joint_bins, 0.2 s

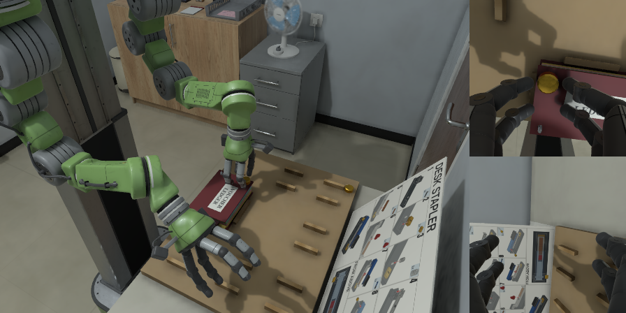R joints 2 -39 52 99 153 68 -21, 549 -241 1019, 81 -14 -57, -58 -10 -81, 114, tips 18 -65 147, 18 65 147, -18 65 147, -18 -65 146. L joints -21 -37 79 67 125 142 -117, 398 79 947, 0 1 -100, 14 -99 -1, 33, tips 19 24 147, 18 -24 147, -18 -24 147, -18 24 147. Torso joints 779. Base. Camera 744 -540 1619, -39 66 -64, 87 49 -3

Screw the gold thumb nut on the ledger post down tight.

128 128 128 128 128 128 128 230 128 128 128 128 128 128 128 128 128 128 128 128 125 141 111 138 117 142 207 65 128 128 128 128 128 128 128 128 128 128 128 128 128 128 128 128
